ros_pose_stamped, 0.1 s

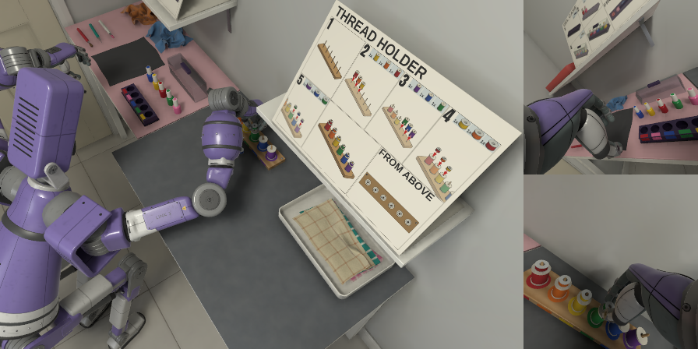R 717 -309 84, 3 -2 -100, 93 -36 4, 13, tips 15 32 125, 21 60 125, 4 61 126, -13 55 122. L 519 245 202, 34 3 -94, -94 -8 -34, 40, tips 15 -19 124, 21 -74 126, 4 -74 125, -13 -74 122. Base. Camera -9 -814 1081, 47 31 -83, 55 -84 0
right_pose: {position: {x: 0.7165, y: -0.3091, z: 0.0842}, orientation: {x: 0.826, y: 0.563, z: 0.008, w: 0.016}}
right_gripper: {position: 0.0129}
right_thumb: {thumb_x: 0.0148, thumb_y: 0.0324, thumb_z: 0.1249}
right_index: {index_x: 0.0205, index_y: 0.0600, index_z: 0.1253}
right_middle: {middle_x: 0.0044, middle_y: 0.0606, middle_z: 0.1256}
right_ring: {ring_x: -0.0128, ring_y: 0.0551, ring_z: 0.1217}
left_pose: {position: {x: 0.5193, y: 0.2451, z: 0.2018}, orientation: {x: -0.727, y: 0.664, z: -0.118, w: 0.129}}
left_gripper: {position: 0.0400}
left_thumb: {thumb_x: 0.0147, thumb_y: -0.0192, thumb_z: 0.1242}
left_index: {index_x: 0.0212, index_y: -0.0741, index_z: 0.1255}
left_middle: {middle_x: 0.0042, middle_y: -0.0742, middle_z: 0.1251}
left_ring: {ring_x: -0.0126, ring_y: -0.0744, ring_z: 0.1220}
base: {forward: 0.0000, left: 0.0000, turn_left: 0.000}

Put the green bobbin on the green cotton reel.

right_pose: {position: {x: 0.7165, y: -0.3091, z: 0.0812}, orientation: {x: 0.826, y: 0.563, z: 0.008, w: 0.016}}
right_gripper: {position: 0.0000}
right_thumb: {thumb_x: 0.0156, thumb_y: 0.0408, thumb_z: 0.1227}
right_index: {index_x: 0.0205, index_y: 0.0551, index_z: 0.1237}
right_middle: {middle_x: 0.0039, middle_y: 0.0557, middle_z: 0.1233}
left_gripper: {position: 0.0398}
left_thumb: {thumb_x: 0.0148, thumb_y: -0.0196, thumb_z: 0.1242}
left_index: {index_x: 0.0211, index_y: -0.0734, index_z: 0.1255}
left_middle: {middle_x: 0.0042, middle_y: -0.0735, middle_z: 0.1250}
left_ring: {ring_x: -0.0126, ring_y: -0.0741, ring_z: 0.1220}
base: {forward: -0.0001, left: -0.0001, turn_left: 0.000}
